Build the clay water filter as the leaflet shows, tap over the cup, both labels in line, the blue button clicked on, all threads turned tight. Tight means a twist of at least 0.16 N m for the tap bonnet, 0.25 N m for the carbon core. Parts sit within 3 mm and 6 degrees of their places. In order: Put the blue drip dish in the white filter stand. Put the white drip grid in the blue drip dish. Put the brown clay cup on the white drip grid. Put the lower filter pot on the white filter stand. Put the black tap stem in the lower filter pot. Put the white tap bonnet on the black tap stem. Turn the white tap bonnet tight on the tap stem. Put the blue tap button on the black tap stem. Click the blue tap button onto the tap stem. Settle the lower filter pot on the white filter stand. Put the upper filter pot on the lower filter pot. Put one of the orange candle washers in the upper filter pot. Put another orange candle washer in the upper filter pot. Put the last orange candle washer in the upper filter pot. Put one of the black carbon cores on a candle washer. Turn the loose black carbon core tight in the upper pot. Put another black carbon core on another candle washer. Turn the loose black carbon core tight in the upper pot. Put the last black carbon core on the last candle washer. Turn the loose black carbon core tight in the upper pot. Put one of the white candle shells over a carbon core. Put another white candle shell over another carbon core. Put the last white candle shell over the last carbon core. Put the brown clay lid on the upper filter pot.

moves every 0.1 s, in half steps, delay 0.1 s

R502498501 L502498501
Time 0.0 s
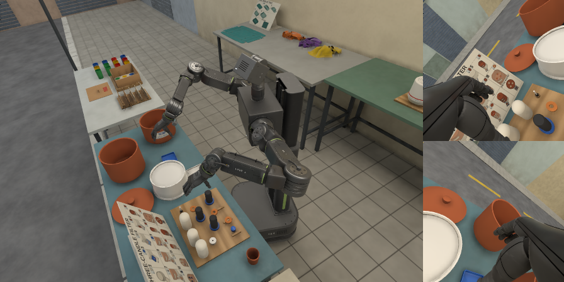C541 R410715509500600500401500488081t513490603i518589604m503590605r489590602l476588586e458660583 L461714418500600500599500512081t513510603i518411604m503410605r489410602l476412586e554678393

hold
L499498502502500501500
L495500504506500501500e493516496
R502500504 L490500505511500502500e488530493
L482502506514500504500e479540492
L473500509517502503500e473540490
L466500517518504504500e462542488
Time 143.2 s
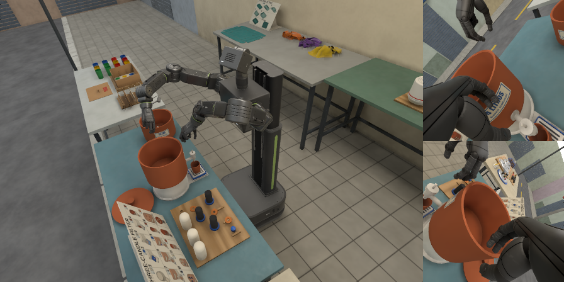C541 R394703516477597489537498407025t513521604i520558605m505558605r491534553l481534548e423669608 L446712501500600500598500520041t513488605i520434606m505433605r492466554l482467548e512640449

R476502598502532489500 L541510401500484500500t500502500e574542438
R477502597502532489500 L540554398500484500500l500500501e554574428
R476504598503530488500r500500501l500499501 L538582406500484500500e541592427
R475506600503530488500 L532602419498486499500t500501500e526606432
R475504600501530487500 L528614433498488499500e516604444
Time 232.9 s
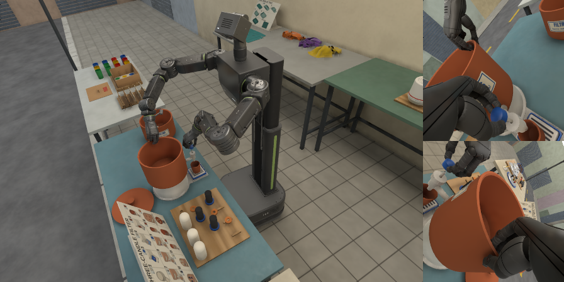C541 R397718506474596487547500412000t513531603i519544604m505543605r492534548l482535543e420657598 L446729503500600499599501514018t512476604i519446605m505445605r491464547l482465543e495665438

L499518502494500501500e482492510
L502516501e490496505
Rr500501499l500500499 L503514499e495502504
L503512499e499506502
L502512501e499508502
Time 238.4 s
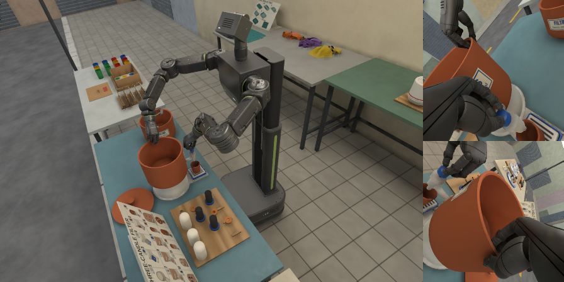C541 R397718506474596486547500412000t512531603i519544604m505543605r492536547l482535542e420658598 L446732503499600500599501514004t513469604i520450606m505454604r492466555l482467550e494663438

L502490501t500503500i500497499m500494501r500500499l500500499e501494498
Lt500512501i500489500m500488501r500500501l500500501
Lt500515501i500488500m500488501
hold
L500502500r500500501l500500501
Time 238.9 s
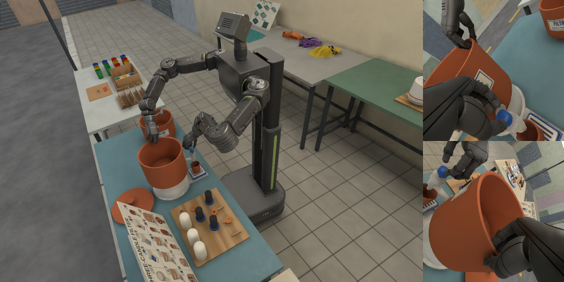C541 R397718506474596486547500412000t512531603i519544604m505543605r492536547l482535542e420657598 L446730503500600500599500514023t513478604i520443605m505442605r492466555l482467549e494662438

L500508500
L502516501
L502522501
L502526501
L501522498
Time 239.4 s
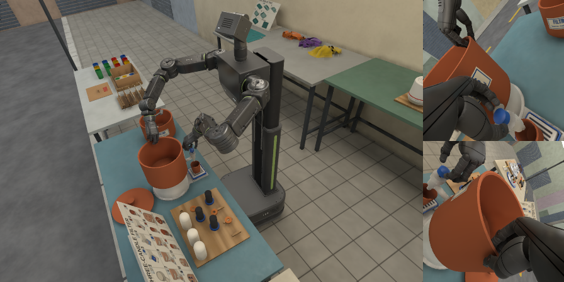C541 R397718506474596486547500412000t512531603i519544604m505543605r492536547l482535542e420657598 L446734503500600500599500514029t513482604i520440605m505440605r492466556l482467550e494665439

hold
hold
L502502501
Lt500495500i500504500m500505500
hold
Lm500505500
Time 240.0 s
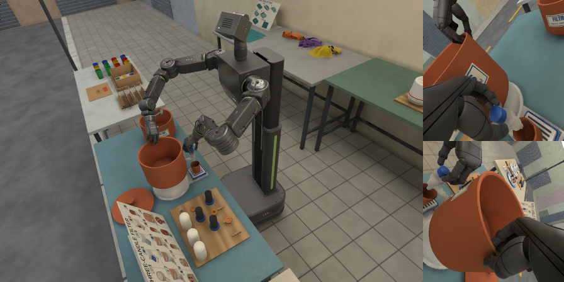C541 R397718506474596486547500412000t512531603i519544604m505543605r492536547l482535542e420657598 L446735503500600500599500514028t513481604i520441605m505441605r492466556l482467550e494666439

Lt500497500i500504500m500504500
Lt499497500m500501499
Lt500497500i500501500m500502499r500500499
Lt500495499m500503499r500500498l501500498
Lt500496499r500500497
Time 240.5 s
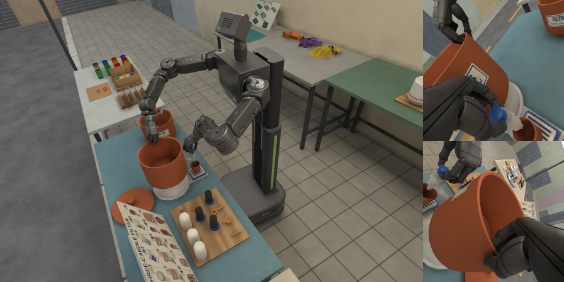C541 R397718506474596486547500412000t512531603i519544604m505543605r492536547l482535542e420657598 L446735503500600500599500514019t513477605i520445605m505445605r492466555l482467550e494666439

L500498500t500495499i500502500m500505499
L500494500i500503499r500500498l500500498
L500490500r500500498l500500498
L502490501
L502492501
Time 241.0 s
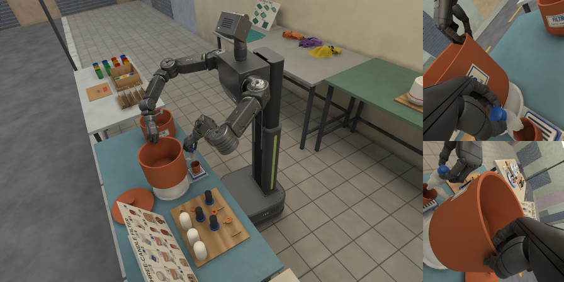C541 R397718506474596486547500412000t512531603i519544604m505543605r492536547l482535542e420657598 L446735503500600500599500514018t513477604i520446605m505446606r492466552l482467547e494665439

L500494500t501494499r500499499l500499499
Lt501493498
Lm500505498r500499498l500499499
Ll500499498
L502496501
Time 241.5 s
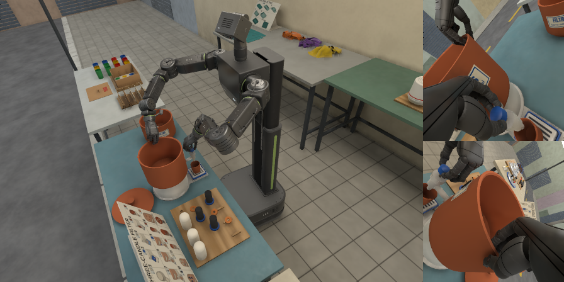C541 R397718506474596486547500412000t512531603i519544604m505543605r492536547l482535542e420657598 L446734503500600500599500514018t513476604i520446605m506445606r492466550l482466545e494665439

Lt500495499m500504499
L502500501t500498500i500501500m500501500l500500501
L502504501500498500500t500501500i500499500m500499500r500500501
L502504501500500500500t500501500
Lt500502500i500498500m500498500
L500502500t500503500i500497500m500497500
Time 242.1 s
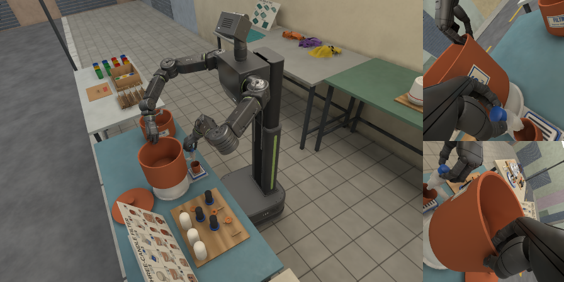C541 R397718506474596486547500412000t512531603i519544604m505543605r492536547l482535542e420657598 L446734503500600500599500514021t513478605i520445605m506444606r492465550l482466545e494665439

L500494500t500506500i500494500m500493499r500500501l500501501
L500460500i500494500m500493499r500500502l500501502e499468494
L502420501t500504500m500495499r500500503l500501503e499438490
Re500506496 L500386500m500498500l501501503e500402493
L499372497500504500500e506376494
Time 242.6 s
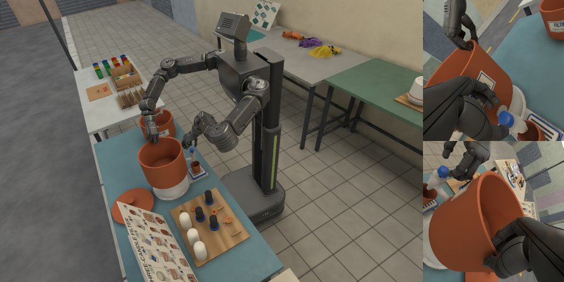C541 R397718506474596486547500412000t512531603i519544604m505543605r492536547l482535542e420657598 L446727503499600500599501514034t513484605i520438605m506436605r492466552l482467548e494661438

Rt507545464i494477486m497475482 L487370487497512501500r500500502e521370497
L475378480494522501500t500499500m500502500l500500501e536388492
L460406470491532504500e543426487
L450436464490540505500r500501501e543454484
L444470458490544505500
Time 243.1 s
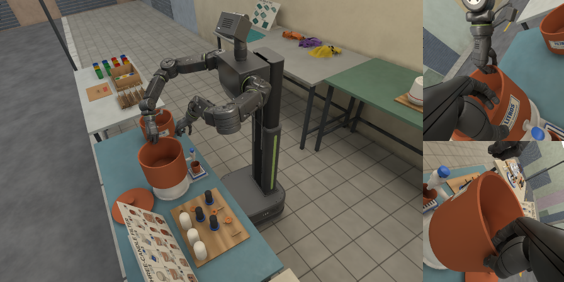C541 R397718506474596486547500412000t512531603i520544605m505543605r492536547l482535542e420657598 L441703499498600497600502500033t513483605i520437605m506438605r492466555l482467550e499638436

L443488455490544505500
L444498453490546505500
L451504450489546507500
L456506449489546507500
L463506446489546507500
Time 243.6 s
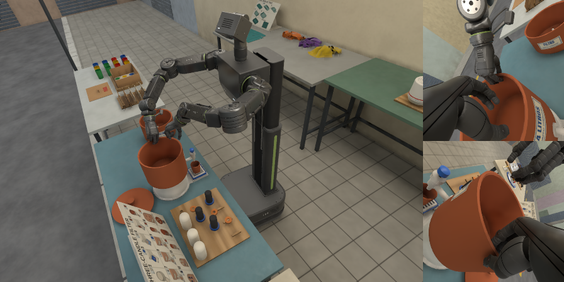C541 R397718506474596486547500412000t512531603i520544605m505543605r492536547l482535542e420657598 L429701490493599491594504467033t513483605i520437605m506438605r492467555l482467550e504636434

L470506442489546507500
L475506437489546507500e515494495
L482506435489546507500
L487504430489546507500
L493504428489546507500
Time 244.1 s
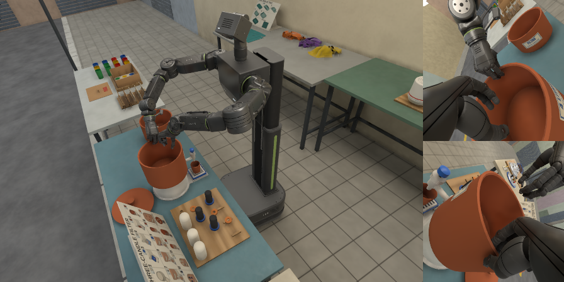C541 R397718506474596486547500412000t512531603i520544605m505543605r492536547l482535542e420657598 L423702477485598487578504438033t513483605i520437605m506438605r492467555l482467550e508635432

L498504428489546507500
L499506426490546505500
L500508429490544505500
L500516443492536505500
L501524461493526503500
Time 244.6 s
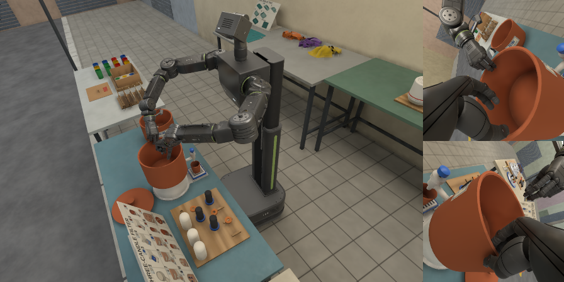C541 R397718506474596486547500412000t512531603i520544605m505543605r492536547l482535542e420657598 L422703461476596487554502416033t513483605i520437605m506438605r492467555l482467550e513644429

L501522479496514502500
hold
hold
hold
hold
R502506501 L499518502
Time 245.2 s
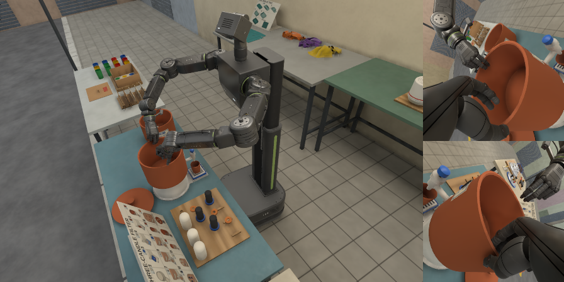C541 R397718506474596486547500412000t512531603i520544605m505543605r492536547l482535542e420657598 L422706458474596487547501412033t513483605i520437605m506438605r492467555l482467550e513648428

R502504501500500500500 L499536502498500499500e486512503
R502500501 L499550502e485512505
R502498501 L499550502
L502544501
L502532501
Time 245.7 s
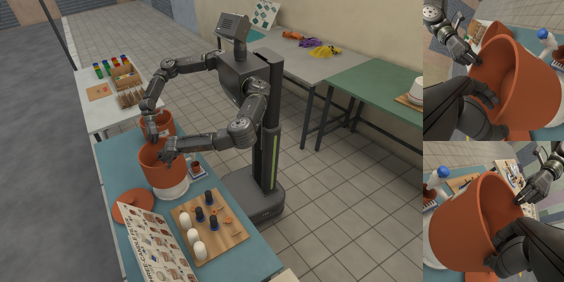C541 R397718506474596486547500412000t512531603i520544605m505543605r492536547l482535542e420657598 L422714458474596486547500412033t513483605i520437605m506438605r492467555l482467550e512650429

hold
L503508502
hold
Lt500497500i500502500m500503500
Lt500495500i500504500m500505500
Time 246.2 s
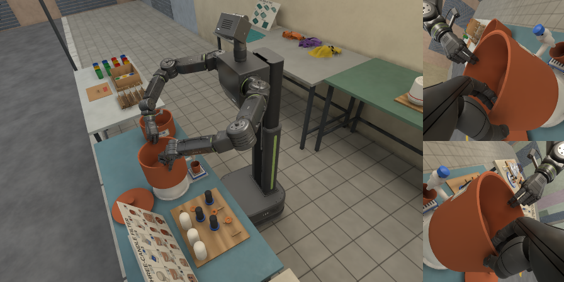C541 R397718506474596486547500412000t512531603i520544605m505543605r492536547l482535542e420657598 L422718458474596486547500412033t513483605i520437605m506438605r492467555l482467550e511652429

Lm500505500
Lt500495500i500504500m500505500
Lt499496500i500504500m500505500
Lt499496500i500504500m500505500
Lt500496500i500504500m500506500
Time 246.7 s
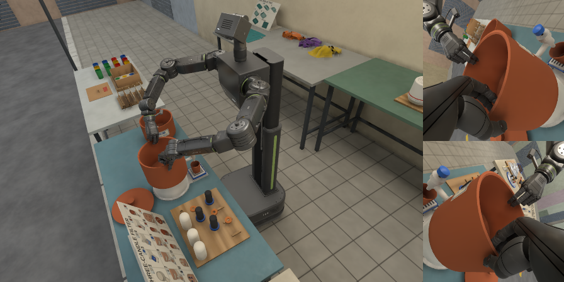C541 R397718506474596486547500412000t512531603i520544605m505543605r492536547l482535542e420657598 L422718458474596486547500412019t513476605i520443605m506446605r492467555l482467550e511652429

Lt500496500i500504500m500506500
Lt500495500i500504500m500506500
Lt500495500i500504500m500506500
Lt500495500i500504500m500506500
Lt500500499i500504500m499501499
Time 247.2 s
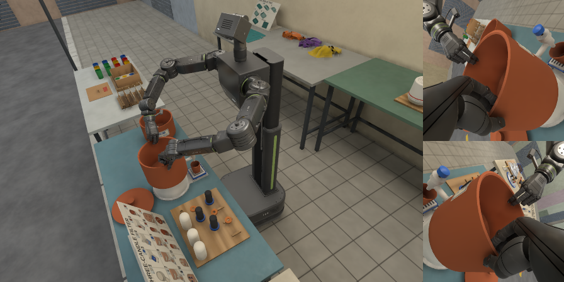C541 R397718506474596486547500412000t512531603i520544605m505543605r492536547l482535542e420657598 L422718458474596486547500412007t513471605i520449605m506454606r492467555l482467550e511652429

Li500504500
Lt500500499i500505500
Rm497475480 Li500505500
Li499505500
Lt502479492i497509496m500510495r500500499l500500499
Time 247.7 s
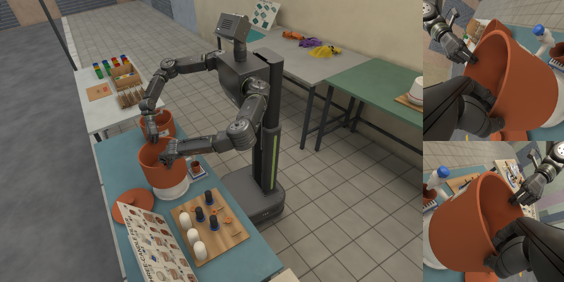C541 R397718506474596486547500412000t512531603i520544605m505543605r492536547l482535542e420657598 L422718458474596486547500412005t512472604i521455606m505453605r492467555l482467550e511652429

L502498501t506461476i495518489m499519488r500500498l500500498
Lt510452460i493525482m498525481r500500497
Lt510454461l501500498
Li494525483m498525481r500500498l501499498
Lm498525482r500500498
Lr500500498l500500498
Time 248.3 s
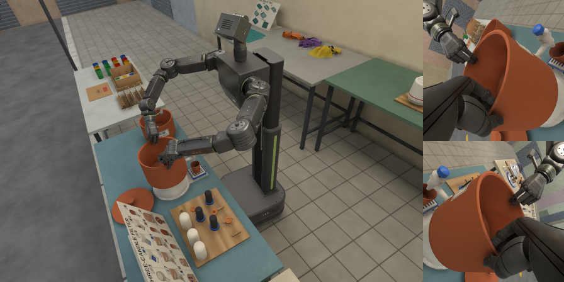C541 R397718506474596486547500412000t512531603i520544605m505543605r492536547l482535542e420657598 L422718457474596486547500412000t512468603i519457605m505455604r492467551l483466546e511652429

hold
Li494525484r499500498l500500498
hold
hold
L502496504r500499498l500499499
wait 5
R503494502 L502492504
R503490502 L501488503
R503486502 L501484503
R503484502 L501480503
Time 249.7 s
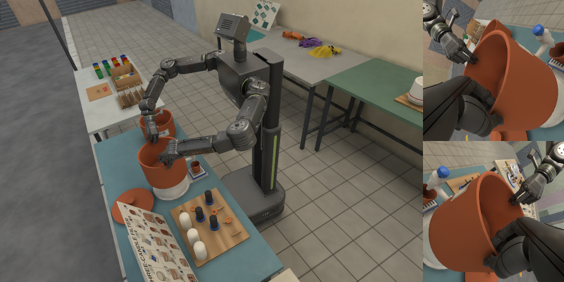C541 R397718506474596486547500412000t512531603i520544605m505543605r492536547l482535542e420657599 L422718457474596486547500412000t512468603i519457605m505455605r492466548l482466544e511652429

R505486503499504502500 L498482503499504502500
R507488504499506502500 L496484502499506502500
R508490505 L498490503
R507492504 L500494504
R505494503 L501490506
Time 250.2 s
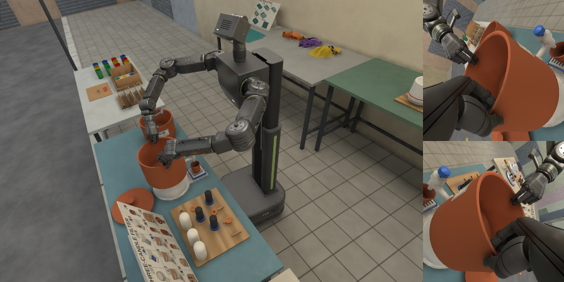C541 R397718506474596487545500411000t513531603i520544605m505543605r492536547l482535542e420656599 L421717457474596487544500410000t513469603i519457605m505455605r492466548l482466544e511652429

R503496502 L502490504
R503498502 L504492505500500500500
R503500502 L504496505
hold
hold
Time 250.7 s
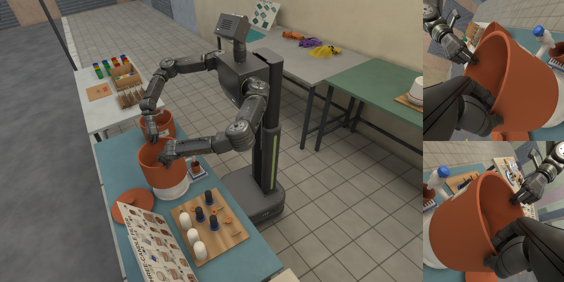C541 R397718506473595487545500411000t513531603i520544605m505543605r492536547l482535542e420657599 L421718457474596487544500410000t513469603i519457605m505455605r492466548l482466544e511652429

hold
R503496502 L501490506
R505494503 L501486506
R505490503 L501484506
R504486505 L501482506
R505484503502502501500 L501482506
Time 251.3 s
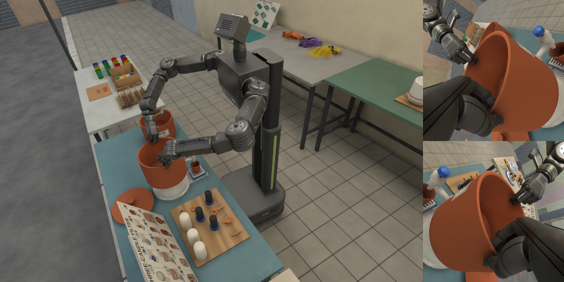C541 R397718506474596487545500410000t513531603i520544605m505543605r492536547l482535542e420657599 L421717457474596487544500410000t513469603i519457605m505455605r492466548l482466543e510653429

R507482504 L502482504502502501500t509455463i494524484m498525481r500499499l500499499
R507482504502502501500 L504484505
hold
hold
hold
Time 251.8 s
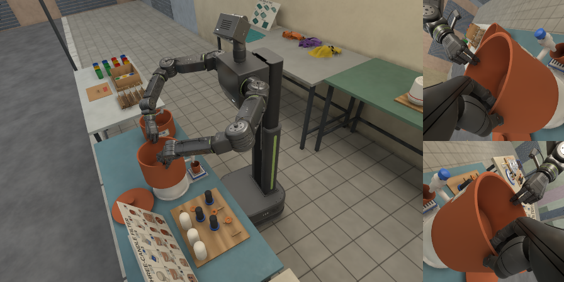C541 R397717506474596488544501410000t513531603i520544605m505543605r492536547l482535542e420656600 L420716457474596489543501410000t512469603i519457605m505455605r492465547l482465543e511653429

R508488505501500503500 L507490507
R511486505503500502500 L512490507502498501500
R513484506e498484492 L515490510
R513484506503500502500 L515490510
R513482506 L512494507
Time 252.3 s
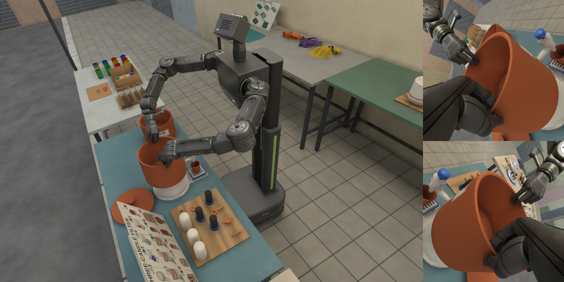C541 R398717506473596489544502410000t513531603i520544605m505543605r492536547l482535542e420655600 L421716457473596489543502410000t513469603i520457605m505455605r492465547l482465543e512653429

R508488505 L507496507
R505492503501500498500 L504498505501500498500
R501496503502500497500 L500498504
R498498499502500497500 L496498502502500497500
R498498499502500497500 L496496502502500497500
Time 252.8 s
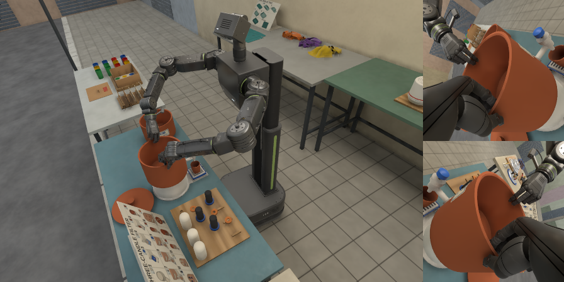C541 R398717506474596491544503410000t513530603i520544605m505543605r492536547l482535542e420654599 L421718457474596490543503410000t513469603i520457605m505455605r492465547l482465543e511653429

R500498500 L499498502
R502498501501500498500 L502498504
hold
L503500502
hold
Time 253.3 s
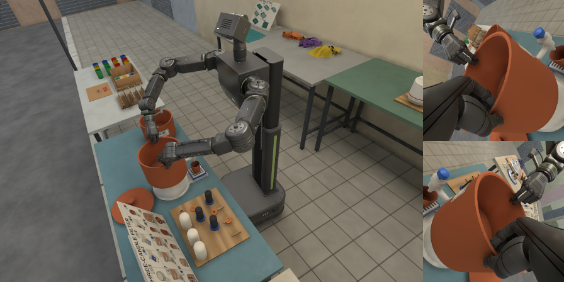C541 R397718506476597491544503410000t513530603i520544605m505543605r492536547l482535542e420655598 L421718457475596491543503410000t512469603i519457605m505456605r492465547l482465543e510654429

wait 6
R506492501 L503494502
L503490502
L503488502
R507492500 L502490501
L502490501500500500500
